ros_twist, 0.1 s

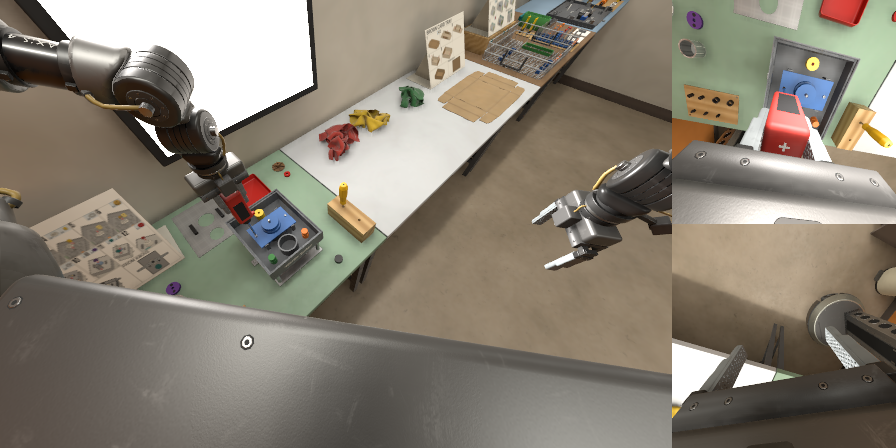R 419 -440 1127, 0 0 -100, -100 6 0, 110. L 415 311 1136, 0 1 -100, 79 -61 0, 42. Base. Camera 117 10 1594, 51 8 -86, 15 -99 0

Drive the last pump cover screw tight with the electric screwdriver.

right_twist: {linear: {x: 0.000, y: 0.000, z: 0.000}, angular: {x: 0.00, y: 0.00, z: 0.00}}
right_gripper: {position: 0.110}
left_twist: {linear: {x: 0.001, y: 0.002, z: -0.019}, angular: {x: 0.00, y: 0.00, z: 0.00}}
left_gripper: {position: 0.032}
cmd_vel: {linear: {x: 0.000, y: 0.000}, angular: {z: 0.00}}
